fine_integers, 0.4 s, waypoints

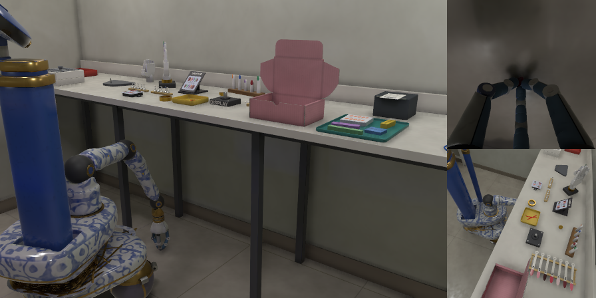R 493 -131 17, -1 -3 -100, -30 -95 3, 5, tips 0 -14 148, 7 4 147, -7 3 147. Base. Camera -1297 -922 1153, 92 24 -30, 24 -97 -1
49276,-13066,1701,30754,-4714,-84,453,0,-1439,14761,731,409,14681,-739,312,14663,0,0,0

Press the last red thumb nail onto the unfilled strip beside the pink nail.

49256,-13071,1986,30750,-4714,-83,384,0,-1442,14780,684,387,14694,-631,254,14607,0,2,-1
